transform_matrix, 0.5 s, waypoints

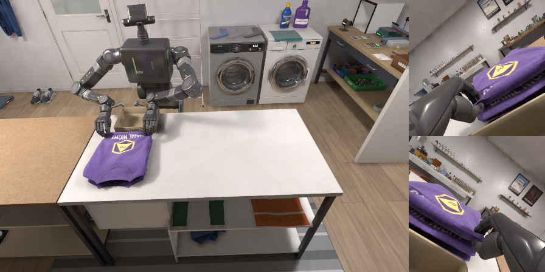R 470 -174 59, 53 12 -84, 84 8 54, 4, tips 14 41 122, 22 60 126, 4 61 126, -13 53 122, -27 55 109. L 449 55 60, 55 -2 -83, -83 -8 -55, 3, tips 19 -41 123, 22 -59 125, 4 -58 125, -13 -53 122, -28 -54 109. Base. Camera 1469 477 925, -76 -6 -65, -6 100 -3
right matrix: -0.130 0.836 0.533 0.470 0.990 0.078 0.119 -0.174 0.057 0.543 -0.837 0.059; gripper: 0.004; thumb: 0.014 0.041 0.122; index: 0.022 0.060 0.126; middle: 0.004 0.061 0.126; ring: -0.013 0.053 0.122; little: -0.027 0.055 0.109
left matrix: 0.054 -0.833 0.551 0.449 -0.997 -0.078 -0.019 0.055 0.059 -0.548 -0.834 0.060; gripper: 0.003; thumb: 0.019 -0.041 0.123; index: 0.022 -0.059 0.125; middle: 0.004 -0.058 0.125; ring: -0.013 -0.053 0.122; little: -0.028 -0.054 0.109
base: 0.000 0.000 0.000

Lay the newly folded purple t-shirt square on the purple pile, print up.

right matrix: -0.129 0.841 0.525 0.467 0.990 0.079 0.117 -0.174 0.057 0.535 -0.843 0.062; thumb: 0.015 0.036 0.124; index: 0.021 0.059 0.125; middle: 0.004 0.060 0.125; ring: -0.013 0.061 0.122; little: -0.028 0.062 0.109
left matrix: 0.055 -0.840 0.540 0.447 -0.997 -0.078 -0.021 0.055 0.060 -0.537 -0.841 0.062; gripper: 0.014; thumb: 0.014 -0.031 0.125; index: 0.021 -0.061 0.125; middle: 0.004 -0.062 0.125; ring: -0.013 -0.062 0.122; little: -0.028 -0.064 0.109
